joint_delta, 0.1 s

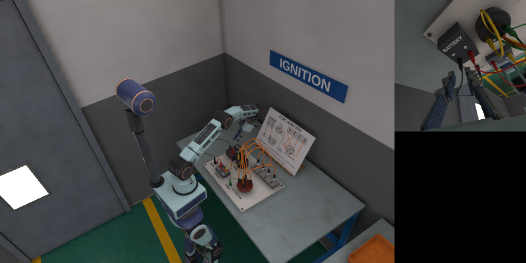R joints -6 67 1 50 20 89 -145, 572 161 163, -45 31 -84, -56 -83 -1, 26. Torso joints 444. Base. Camera -394 -944 1518, 39 66 -65, 78 -60 -14

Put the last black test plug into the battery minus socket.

R450385475604452417516537 B500500500
